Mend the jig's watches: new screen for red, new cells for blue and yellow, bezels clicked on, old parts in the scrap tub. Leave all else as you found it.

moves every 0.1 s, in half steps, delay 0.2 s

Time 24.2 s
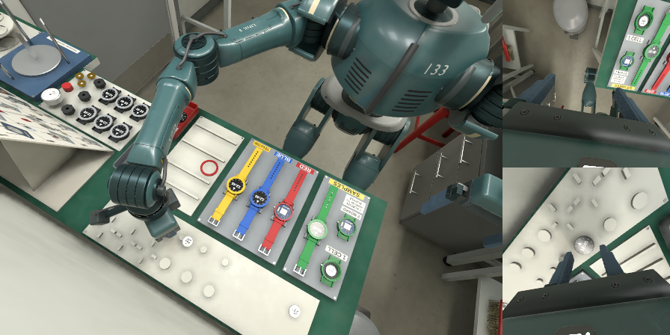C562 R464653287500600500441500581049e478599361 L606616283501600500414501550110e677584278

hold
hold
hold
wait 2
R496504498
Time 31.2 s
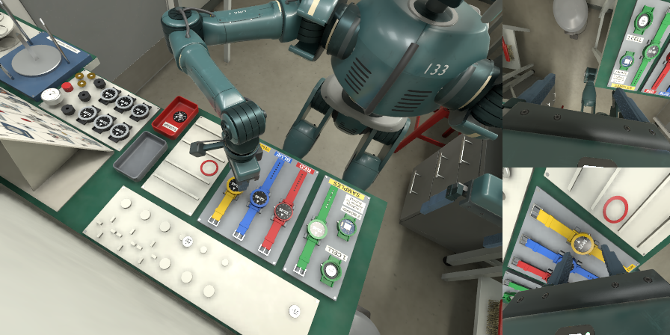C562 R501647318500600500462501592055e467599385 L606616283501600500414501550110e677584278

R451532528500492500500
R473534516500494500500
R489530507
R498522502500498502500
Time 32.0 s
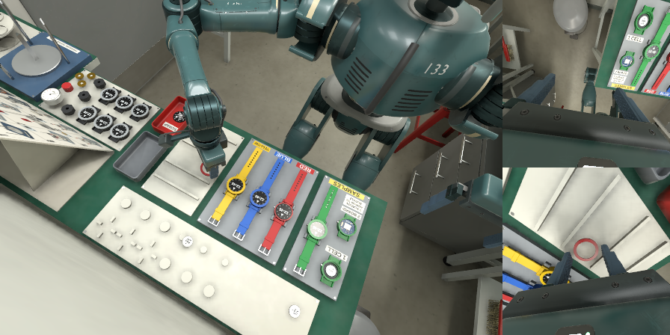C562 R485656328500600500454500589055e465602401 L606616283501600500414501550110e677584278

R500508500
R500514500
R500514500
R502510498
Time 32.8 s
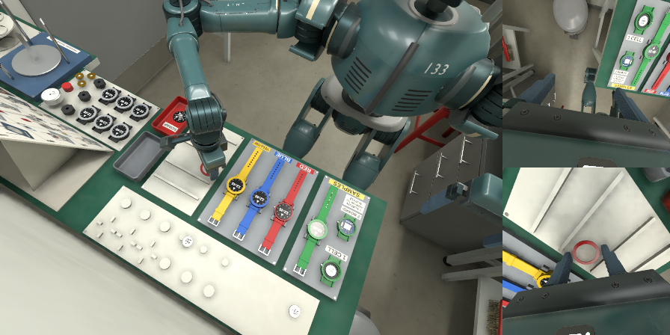C562 R485659328500600499454500589055e465603401 L606616283501600500414501550110e677584278

R500502502502500500495
R500500500
R500484502
R502464500500502500500
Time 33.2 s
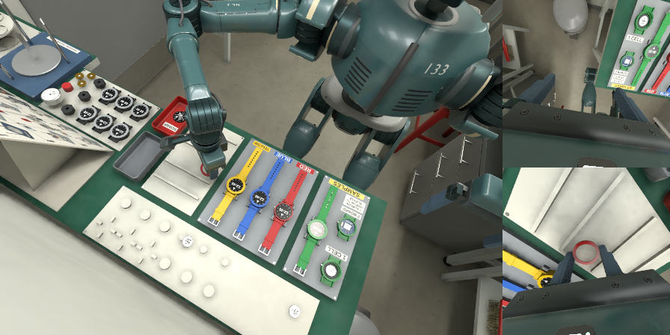C562 R485659328500600500454500589047e465603401 L606616283501600500414501550110e677584278

R513450491500510500500
R530450481500520500500
R553464467500530500500
R574478454500538500500e508490432
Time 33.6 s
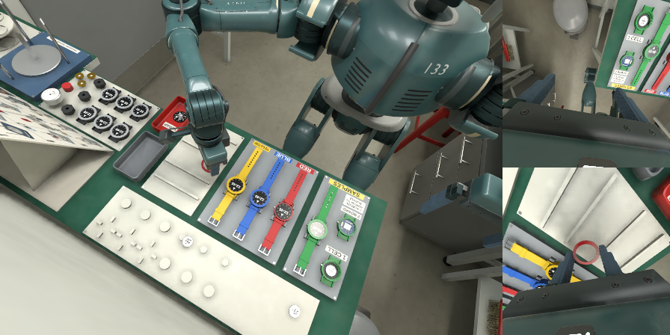C562 R487651327500600500459500591047e465601400 L606616283501600500414501550110e677584278

R585492449500542500500e515490419
R589498446500544500500e522496414
R587500446498544500500
R587500447498544500500
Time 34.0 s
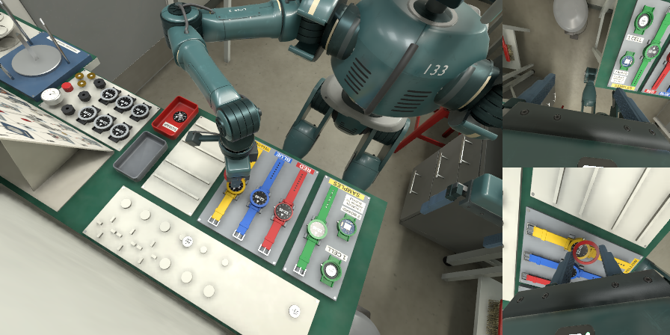C562 R504647317500600501488499599047e468599385 L606616283501600500414501550110e677585278

R585502449498544500500
R579504451500544500500
R566510460500540500500
R553516469498536500500
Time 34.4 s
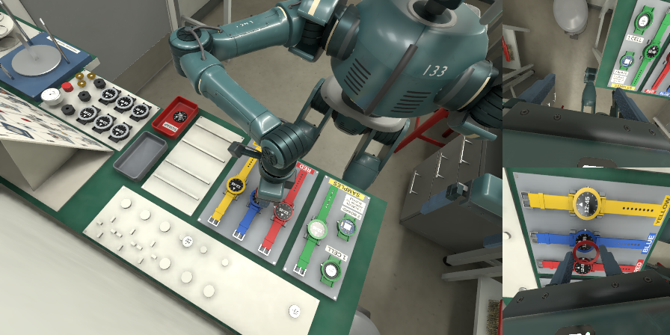C562 R523647306500600500521500598047e475599366 L606616283501600500414501550110e677585278

R534520481498528500500
R517522489500520500500
R507518495500510500500
R502512498
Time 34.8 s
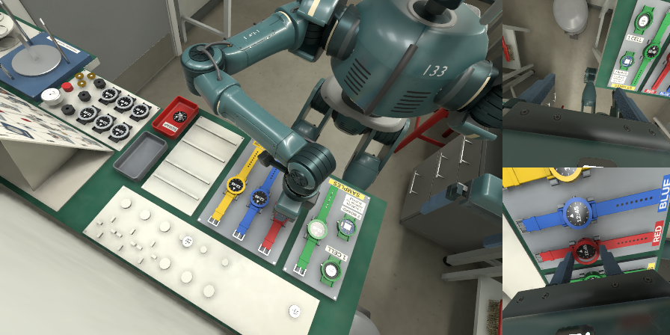C562 R533651300500600500544500590047e482601355 L606616283501600500414501550110e677585278

hold
hold
hold
R498504500
R498506500
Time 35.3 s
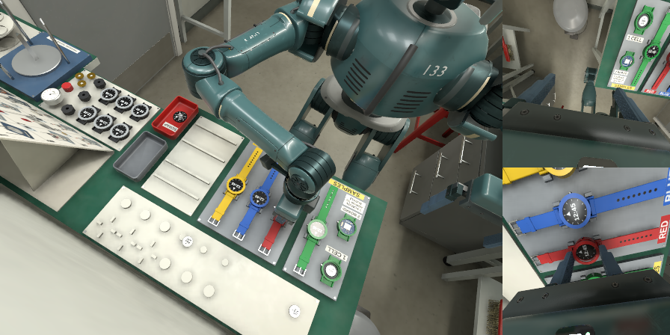C562 R533653299500600500547500588047e483602355 L606616283501600500414501550110e677585278

R500508500
R500508500
hold
R500502500500500500510
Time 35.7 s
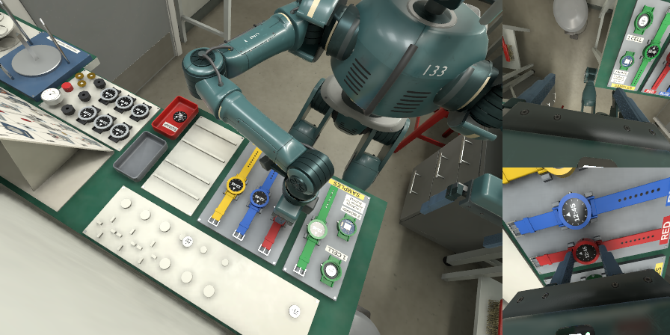C562 R533654299500600500547500588047e483602355 L606616283501600500414501550110e677585278

R500502502500500500505
hold
hold
hold
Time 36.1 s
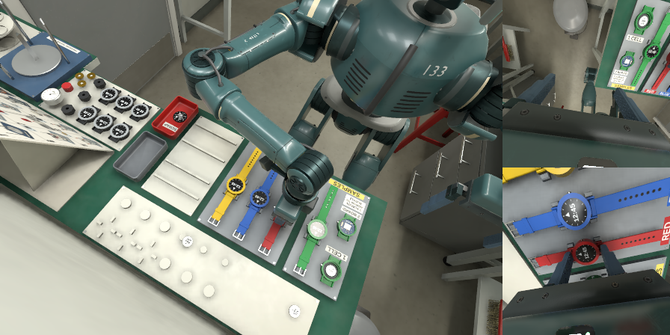C562 R533655299500600500547500588052e483603355 L606616283501600500414501550110e677585278

hold
R500492498
R500486498500500502486
R500490500
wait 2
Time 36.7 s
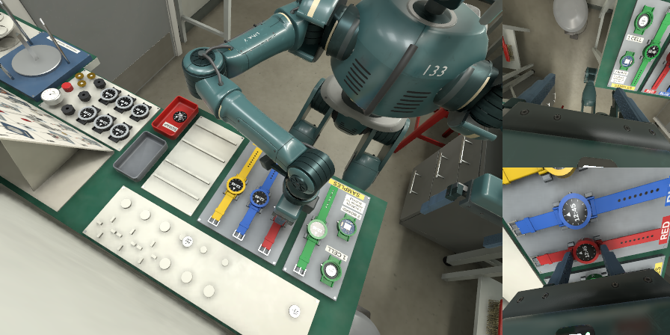C562 R533653299500600500547500588051e483602355 L606616283501600500414501550110e677585278

hold
R500506500
R500512500
R500516500
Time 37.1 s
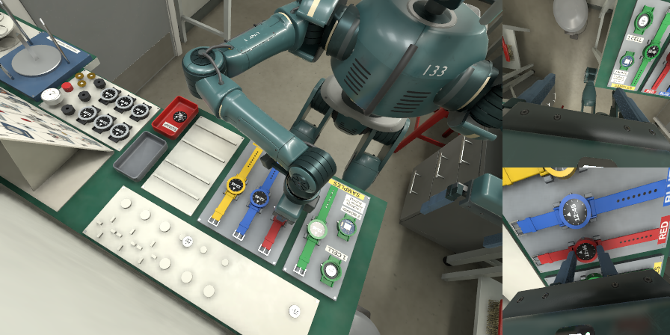C562 R533653299500600500547500588038e483602355 L606616283501600500414501550110e677585278

R500522500
R498528500
R498534500
R500534500
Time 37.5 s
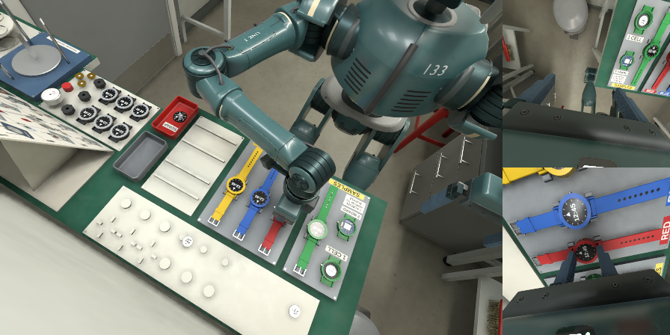C562 R533654299500600499547501588038e483602355 L606616283501600500414501550110e677585278

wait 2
R500516500
R500500500
R500484500
R498472500498500500517
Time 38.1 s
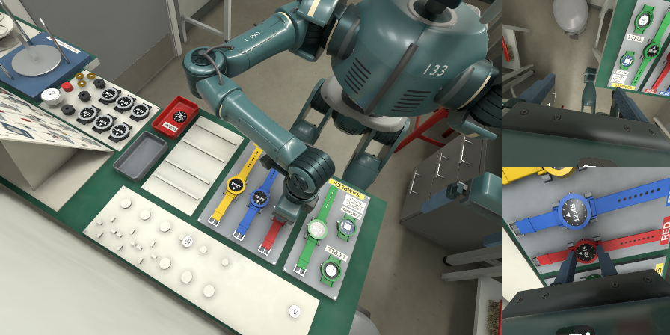C562 R533654299500600500547500588038e483603355 L606616283501600500414501550110e677585278

R490470505
R475474514
R458482522
R445494529
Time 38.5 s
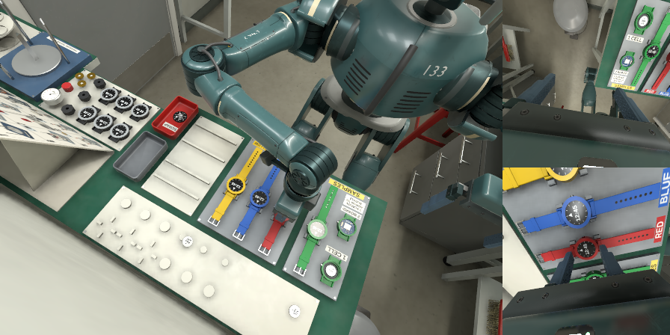C562 R532649300500600499547501588053e482600355 L606616283501600500414501550110e677585278

R449506528
R460514521
R475520514502500500500
R487522507
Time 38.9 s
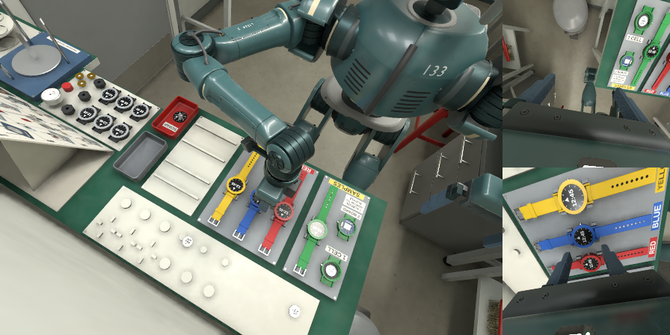C562 R522647305500600499547501588055e476600365 L606616283501600500414501550110e677585278

R494516501
R498510500
R500506500
hold
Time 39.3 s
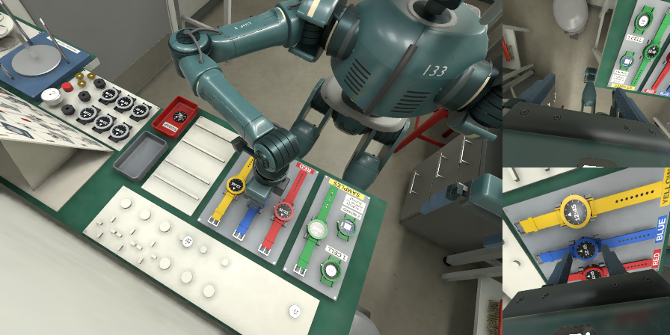C562 R518651307500600500547500588055e474602368 L606616283501600500414501550110e677585278

hold
R502508500
R502516500
R500516498
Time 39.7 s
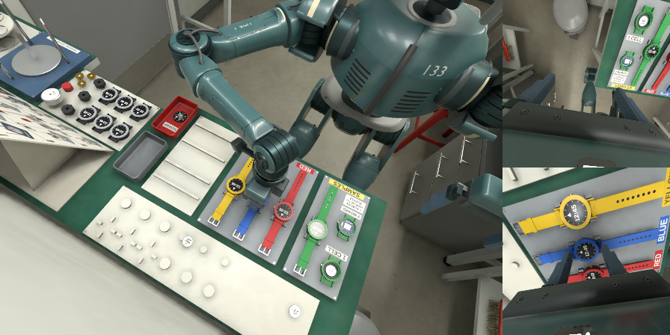C562 R518652307500600500547500588055e474602368 L606616283501600500414501550110e677585278

R500512498
R500506500
hold
hold
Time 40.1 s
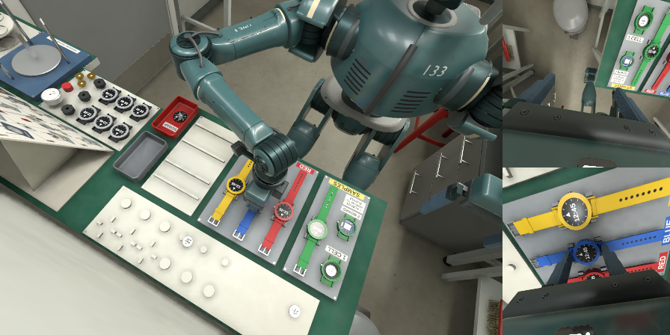C562 R518655307500600500547500588055e474603368 L606616283501600500414501550110e677585278

R500502502500500500479
hold
hold
hold
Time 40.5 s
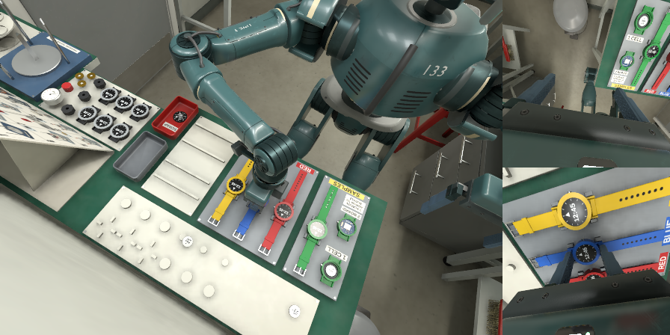C562 R518655307500600499547501588048e474603368 L606616283501600500414501550110e677585278

R500504500500500500500
R500508500498500502500
R500508500494500503500
R498510500487500507500
R498510500487500509500
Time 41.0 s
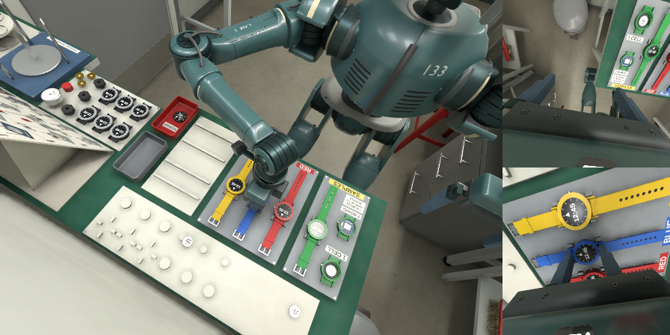C562 R518655307500600499547501588047e474603368 L606616283501600500414501550110e677585278

R498512500494500503500
hold
hold
R500504500508500497500
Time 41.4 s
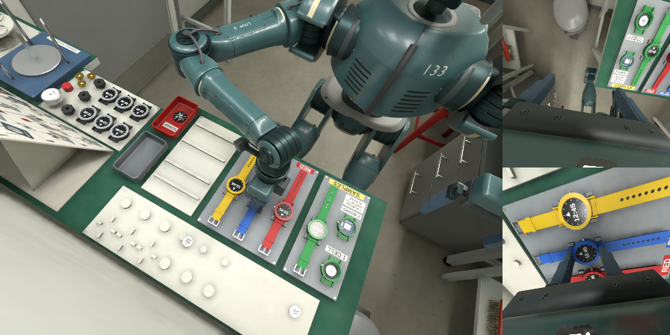C562 R518655307497600493547508588047e473603370 L606616283501600500414501550110e677585278

R500494500515500493500
R500482500510500495500
R496470502502498498500
R481468512500488500500
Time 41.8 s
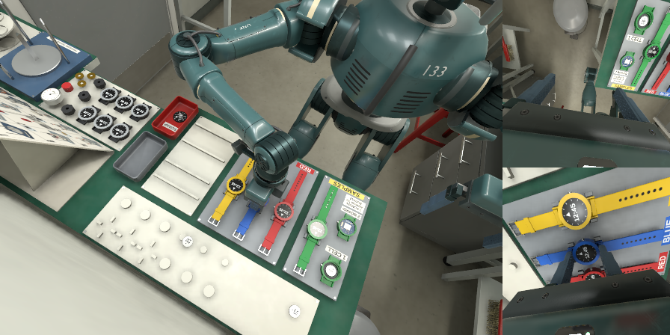C562 R518654307500600499547501588047e474603368 L606616283501600500414501550110e677585278

R460472525500476500500
R436482539500464498500
R417490551502454498500
R405496558502450500500e472492594
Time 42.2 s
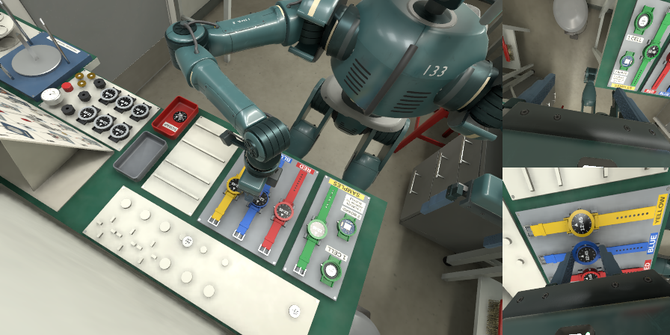C562 R512647311500600499535501594047e472600372 L606616283501600500414501550110e677585278

R398500561500448500500e480492595
R398502563500446500500e486496595
R398506563502446500500e492498590
R411512554502450500500
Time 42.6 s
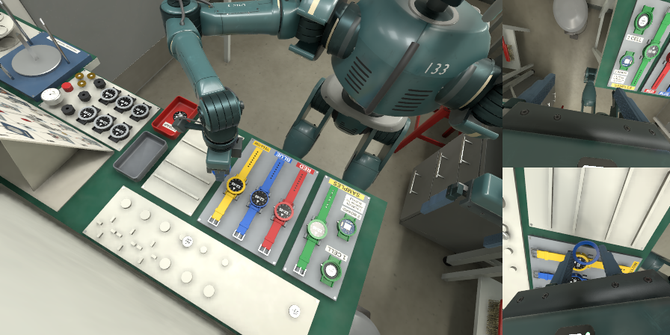C562 R490647324500600499497501600047e466599392 L606616283501600500414501550110e677584278

R426522546500454500500
R451536530500464500500
R475542516500476500500
R489540507500488500500
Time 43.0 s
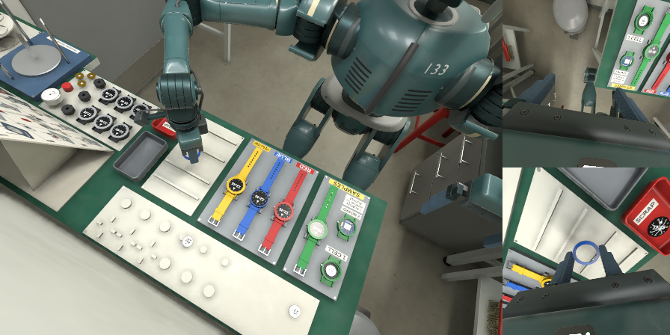C562 R472650335500600499462501592047e465599409 L606616283501600500414501550110e677584278

R498530502
R500520500
R500512498
hold
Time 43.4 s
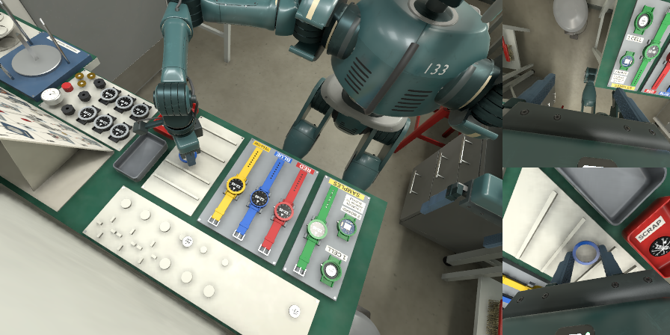C562 R470658336501600500455501589047e466601411 L606616283501600500414501550110e677584278

R500502500500500500510
R500502500500500500507
hold
hold
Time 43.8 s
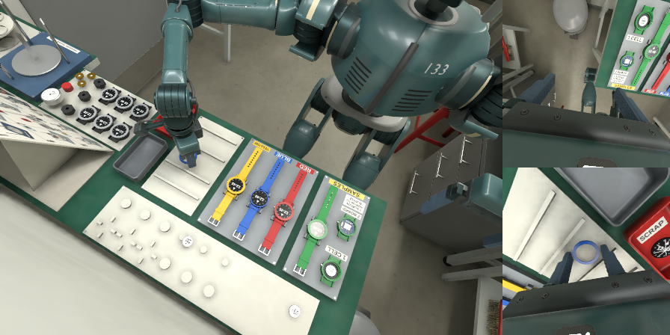C562 R470659336500600499455501589057e466602411 L606616283501600500414501550110e677584278

hold
hold
R500482498
R504462498502500500491
R515450491
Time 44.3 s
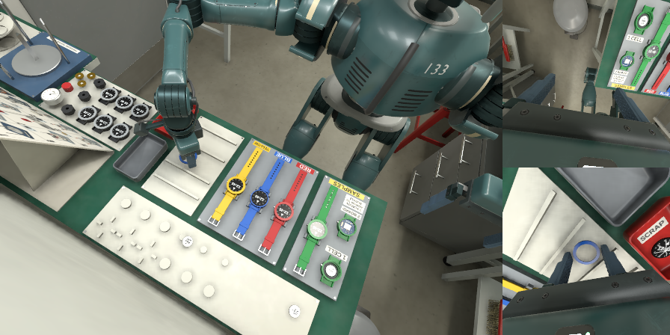C562 R470659336501600499455501589054e466602412 L606616283501600500414501550110e677584278

R530452483
R553464467
R572478454
R585490447e502494430 Le498500500
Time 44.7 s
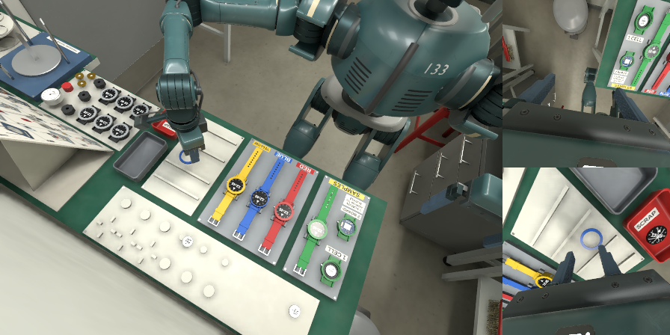C562 R475649333500600500455500589045e465600409 L606616283501600500414501550110e677584278

R587498447
R589500446
R587502446
R583502449498500500500
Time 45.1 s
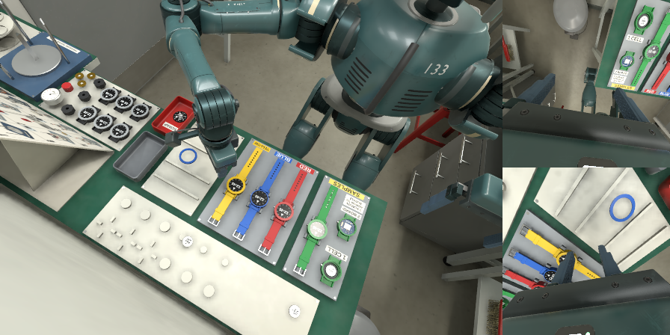C562 R494647322500600500455500589045e466599394 L606616283501600500414501550110e677584278

R576504453
R566510460
R553514469
R534520481
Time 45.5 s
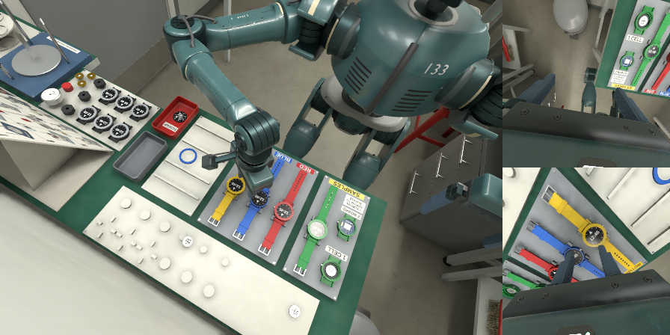C562 R511647311500600500454500589045e470600376 L606616283501600500414501550110e677584278

R519522490
R507518495500500500500
R500512498
hold
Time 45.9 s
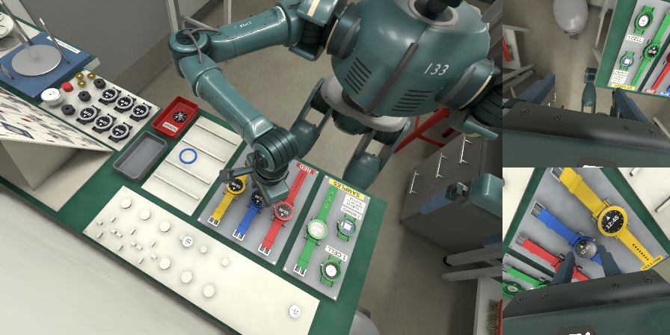C562 R518652307501600500455500589045e474602368 L606616283501600500414501550110e677584278

hold
hold
R500504500
R500510500
R500512500
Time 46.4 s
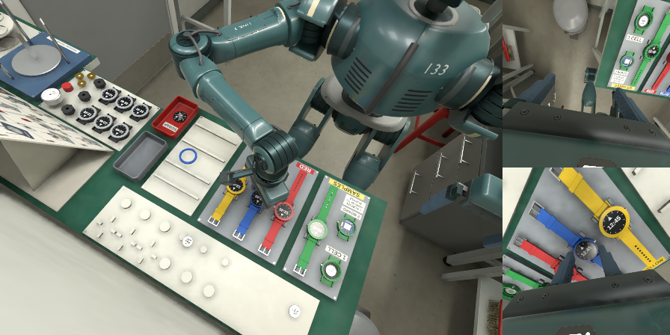C562 R518653307500600500454500589045e474603368 L606616283501600500414501550110e677584278

R500510500
hold
R500502500500500500493
hold
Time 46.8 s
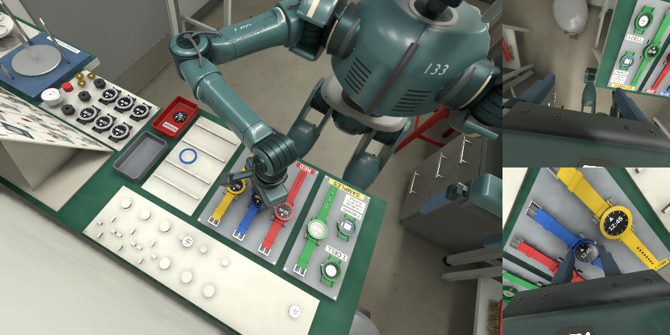C562 R518655307500600500454500589045e474604368 L606616283501600500414501550110e677584278

hold
hold
R500500502500500500497
R500488502
R496474502
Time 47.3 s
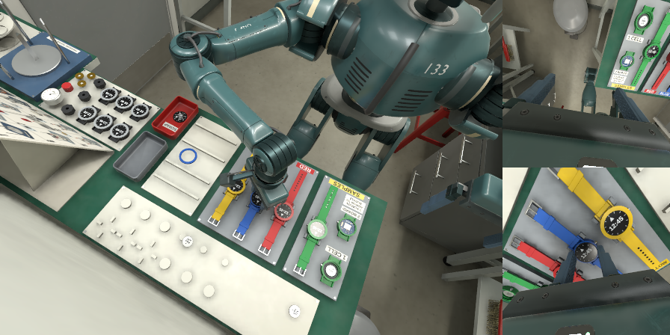C562 R518655307501600500454501589040e474604368 L606616283501600500414501550110e677584278

R483466509
R466468521e483480533
R444476537e475480554
R427488548
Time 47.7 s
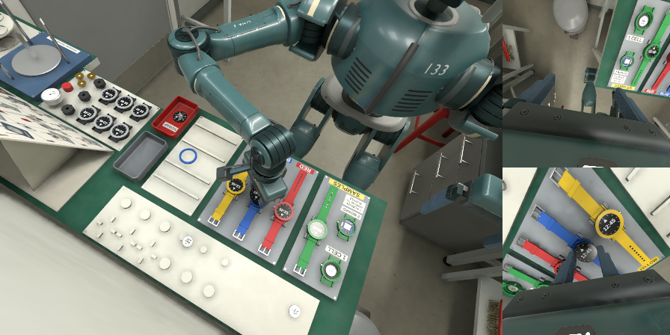C562 R515649309500600500454501589040e473602369 L606616283501600500414501550110e677584278

R413496556
R408502560
R417514555
R432524542
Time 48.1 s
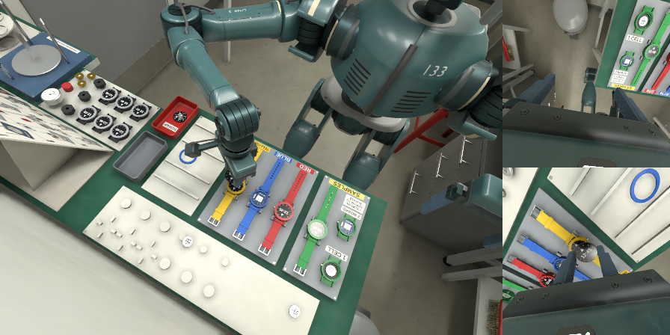C562 R498647320501600499455501589040e467599385 L606616283501600500414501550110e677585278

R455534528
R476540516
R492538505
R498530502
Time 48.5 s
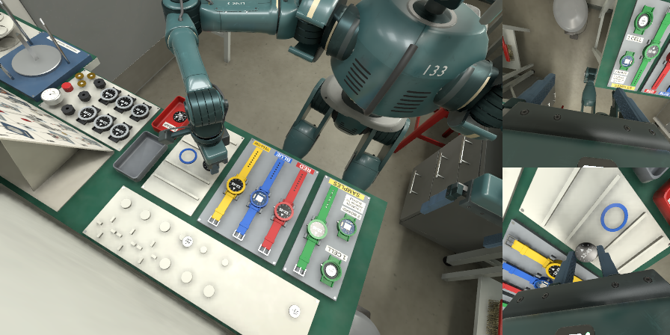C562 R486653328501600499454501589040e465601400 L606616283501600500414501550110e677585278

R500520500
R500510500
R500504498
R500502498500500500507
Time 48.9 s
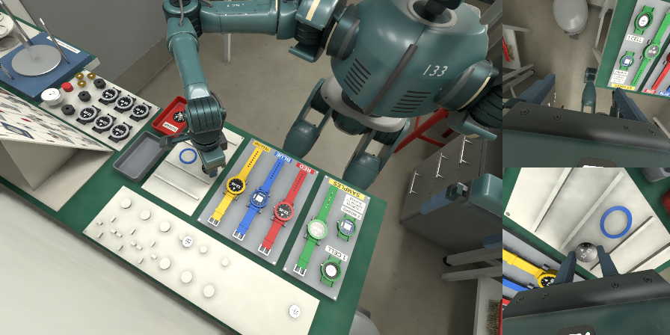C562 R485659328500600500454501589040e465603401 L606616283501600500414501550110e677585278

hold
hold
hold
hold
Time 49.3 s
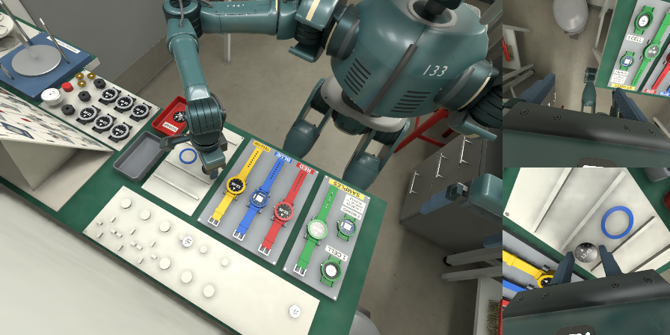C562 R485659328500600500454501589046e465603401 L606616283501600500414501550110e677585278

hold
R500480500
R502460500500502500478
R513450493500512496500
R527454484501524490500e500478480
R549466470501536486500e503486462
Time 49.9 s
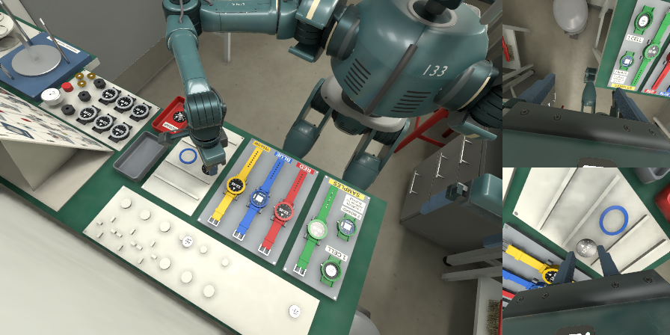C562 R486653328501600499456501590037e465602401 L606616283501600500414501550110e677585278

R566478458499544484500
R577490451500550482500
R579498449500552482500
R579500449500554480500
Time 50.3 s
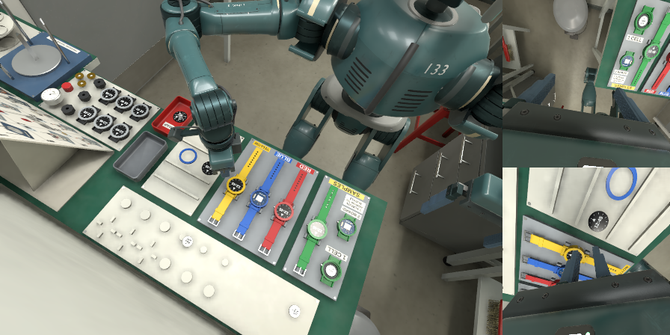C562 R497647321512599498484504599024e466600393 L606616283501600500414501550110e677584278

R572504454500552480500
R559512463500548482500
R545516470497544484500
R530520481497534488500
